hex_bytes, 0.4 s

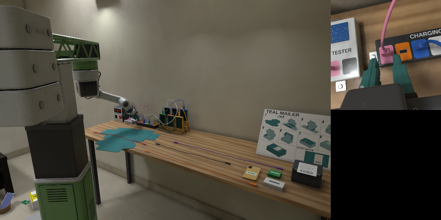R -277 557 1915, 37 77 52, 81 1 -59, 23. Base. Camera 626, -1 25 97, 100 3 0

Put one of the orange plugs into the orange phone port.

79382738582A672A4AC1C800800800
